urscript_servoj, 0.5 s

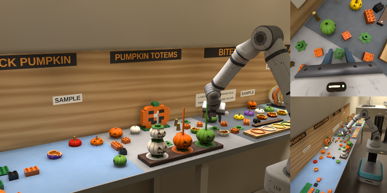R joints 86 27 114 -64 36 112, -16 -558 855, -50 -36 -79, -58 82 0, 38. Torso joints 385. Base. Camera 1152 578 1334, -52 -82 -22, -84 54 1
servoj([1.4966, 0.4736, 1.9823, -1.1208, 0.6203, 1.9535])
rq_move(166)
set_torso([0.385])
set_base([0.000, 0.000, 0.0000])

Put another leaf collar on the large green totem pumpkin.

servoj([1.4970, 0.5374, 1.9985, -1.2286, 0.5894, 2.0834])
